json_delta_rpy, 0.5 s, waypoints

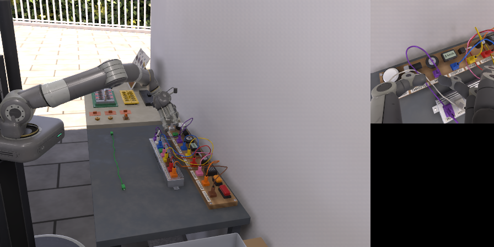R 579 574 149, 61 4 -79, 6 -100 0, 24, tips 0 -25 158, 30 120 161, 0 23 160, -30 125 157. Base. Camera 910 -1108 863, -15 91 -39, 98 19 6

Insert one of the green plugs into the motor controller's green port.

{"arm": {"position": {"x": -30.4, "y": -108.8, "z": 49.1}, "rotation": {"roll": -1.0, "pitch": 14.9, "yaw": 25.8}, "thumb": {"thumb_x": 0.0, "thumb_y": 0.1, "thumb_z": -0.7}, "index": {"index_x": 0.0, "index_y": 4.6, "index_z": -3.7}, "middle": {"middle_x": 0.0, "middle_y": 0.4, "middle_z": 0.6}, "ring": {"ring_x": 0.0, "ring_y": 2.2, "ring_z": -1.5}}, "base": {"forward": 0.1, "left": 0.0, "turn_left": 0.0}}
